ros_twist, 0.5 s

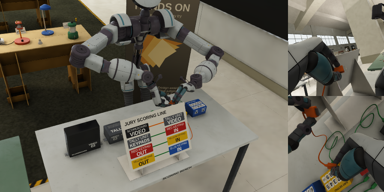R 610 -78 189, 12 83 -54, 61 -50 -62, 0, tips 22 43 152, 24 71 155, 9 56 79. L 724 -120 298, 27 -76 -59, -47 43 -77, 12, tips 21 -40 153, 29 -75 155, 6 -70 155. Base. Camera 1775 -954 1268, -70 41 -58, 46 89 6

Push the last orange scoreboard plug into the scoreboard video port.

right_twist: {linear: {x: -0.025, y: -0.128, z: 0.092}, angular: {x: 0.39, y: 0.37, z: -0.44}}
right_gripper: {position: 0.000}
right_thumb: {thumb_x: 0.000, thumb_y: 0.000, thumb_z: 0.000}
right_index: {index_x: -0.002, index_y: 0.000, index_z: -0.001}
right_middle: {middle_x: 0.000, middle_y: 0.000, middle_z: 0.000}
left_twist: {linear: {x: -0.105, y: -0.077, z: 0.021}, angular: {x: 0.48, y: 0.11, z: -0.48}}
left_gripper: {position: 0.000}
left_thumb: {thumb_x: 0.000, thumb_y: 0.000, thumb_z: 0.000}
left_index: {index_x: 0.000, index_y: 0.000, index_z: 0.000}
left_middle: {middle_x: 0.000, middle_y: 0.000, middle_z: 0.000}
cmd_vel: {linear: {x: 0.000, y: 0.000}, angular: {z: 0.000}}
